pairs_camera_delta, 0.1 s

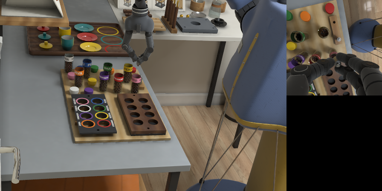R -23 -150 1865, -6 87 50, 100 8 -2, 0, tips 0 -10 176, 15 13 178, -15 12 177. Base. Camera 960, 13 -86 -49

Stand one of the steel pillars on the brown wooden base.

position x=-2 y=+32 z=-34 rotation rx=-0.4 ry=+0.0 rz=+0.0 grip=-1 thumb thumb_x=+0 thumb_y=+8 thumb_z=-4 index index_x=+0 index_y=-7 index_z=-2 middle middle_x=+0 middle_y=-5 middle_z=-2 | base forward=+0 left=+0 turn_left=+0.0
